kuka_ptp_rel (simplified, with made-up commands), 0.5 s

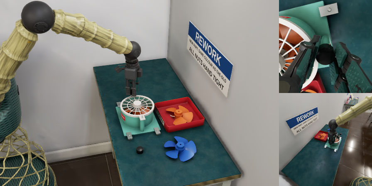R joints 148 17 11 99 -25 -54 53, 756 -268 110, 0 0 -100, 59 81 0, 28. Torso joints 462. Camera 319 -1510 1025, 29 76 -58, 93 -36 0

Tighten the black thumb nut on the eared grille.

PTP_REL {A1 0.86, A2 -12.43, A3 -11.71, A4 -0.15, A5 21.00, A6 2.70, A7 43.23}
GRIP(24.7)
